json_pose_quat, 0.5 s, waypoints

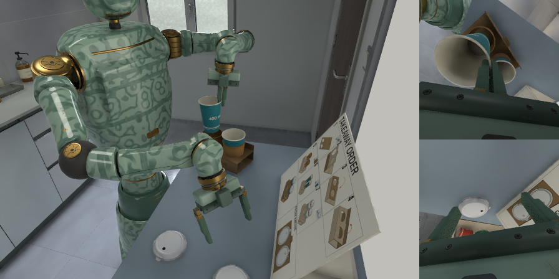R 623 -180 84, 39 -8 -92, 39 92 8, 110. L 349 183 228, -8 -7 -99, 80 59 -11, 4. Base. Camera 880 -555 628, -53 66 -53, 80 60 -5
{"right": {"position": [0.623, -0.180, 0.084], "rotation": [0.202, 0.201, 0.959, 0.000], "gripper": 0.110}, "left": {"position": [0.349, 0.183, 0.228], "rotation": [0.023, -0.449, -0.892, 0.049], "gripper": 0.004}, "base": [0.000, 0.000, 0.000]}

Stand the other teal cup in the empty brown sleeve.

{"right": {"position": [0.685, -0.263, 0.060], "rotation": [0.250, 0.113, 0.961, -0.031]}, "left": {"position": [0.349, 0.183, 0.227], "rotation": [0.022, -0.449, -0.892, 0.049]}}
